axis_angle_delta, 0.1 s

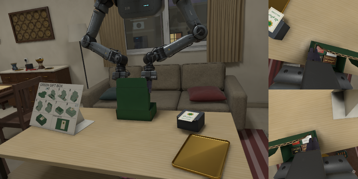R 348 -101 182, 43 -3 -90, -9 -100 -1, 2. L 353 104 182, 43 1 -90, 4 -100 1, 2. Base. Camera 1464 399 545, -90 -32 -29, -30 95 -10

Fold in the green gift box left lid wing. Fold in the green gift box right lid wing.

right position: -1.6 0.3 -1.0; rotation: 0.06 -0.97 -0.22 7.7; gripper: 0.0
left position: -1.6 -0.1 -0.9; rotation: -0.10 -0.97 0.23 8.1; gripper: 0.0
